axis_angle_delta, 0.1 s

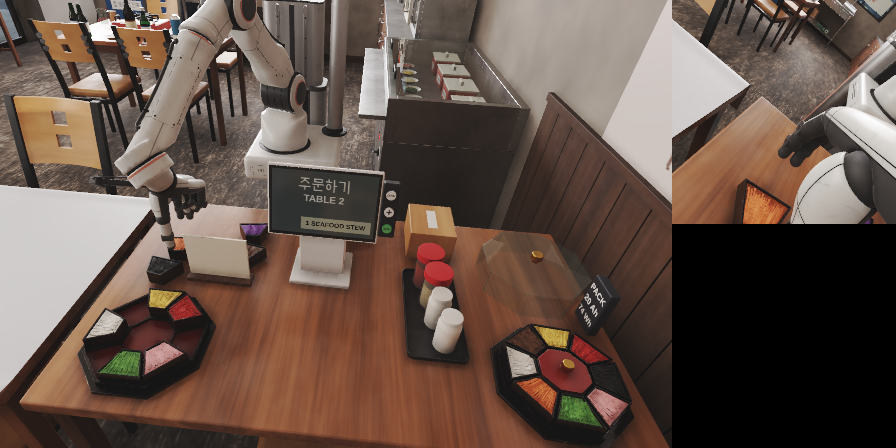R 486 -204 75, 1 -1 -100, -99 -10 0, 104, tips 22 3 177, 34 129 178, 9 128 178, -14 57 94, -30 55 85. Base. Camera 1275 241 719, -80 -4 -60, -8 100 5

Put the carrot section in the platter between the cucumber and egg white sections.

position: 0.0 0.0 -1.2; rotation: 0.33 0.40 0.86 0.1; gripper: 10.4; thumb: 0.0 0.0 0.0; index: 0.0 -0.1 0.0; middle: 0.0 0.0 0.0; ring: 0.0 0.0 0.0; little: 0.0 0.0 0.0
